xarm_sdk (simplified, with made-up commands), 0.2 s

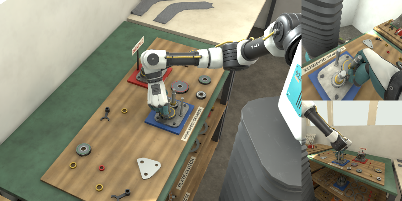R 317 -376 55, -29 2 -96, 16 99 -3, 10, tips 18 30 106, 17 65 108, 6 45 63, -10 43 56, -22 42 51. Camera 522 569 1074, -10 -70 -70, -99 14 1
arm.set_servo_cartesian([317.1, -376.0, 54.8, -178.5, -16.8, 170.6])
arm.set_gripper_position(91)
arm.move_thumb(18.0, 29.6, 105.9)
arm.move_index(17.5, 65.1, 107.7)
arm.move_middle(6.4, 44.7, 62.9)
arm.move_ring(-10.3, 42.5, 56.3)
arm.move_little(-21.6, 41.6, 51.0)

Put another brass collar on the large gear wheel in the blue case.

arm.set_servo_cartesian([317.4, -375.8, 54.3, -178.6, -16.8, 170.6])
arm.set_gripper_position(0)
arm.move_thumb(18.0, 33.6, 104.5)
arm.move_index(18.0, 61.1, 105.7)
arm.move_middle(6.3, 44.7, 62.8)
arm.move_ring(-10.4, 42.7, 56.1)
arm.move_little(-21.1, 41.6, 50.9)
